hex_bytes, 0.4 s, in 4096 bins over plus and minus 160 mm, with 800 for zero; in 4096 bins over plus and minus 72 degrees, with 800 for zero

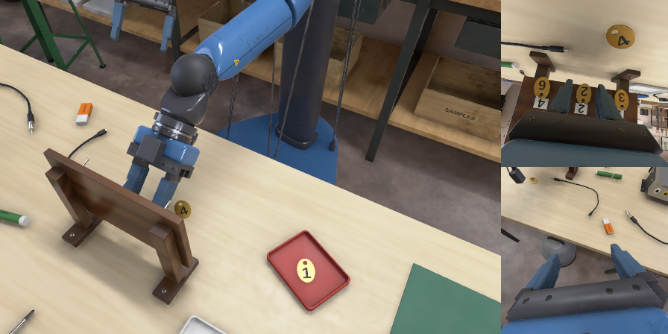R -239 463 757, -22 71 -67, -97 -24 7, 94. L -174 513 352, -39 62 -68, 87 0 -50, 44. Base. Camera 574, 0 76 65, 100 0 0

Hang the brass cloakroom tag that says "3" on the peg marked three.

8008008008008008000008E99046D980380F7FC872800800800
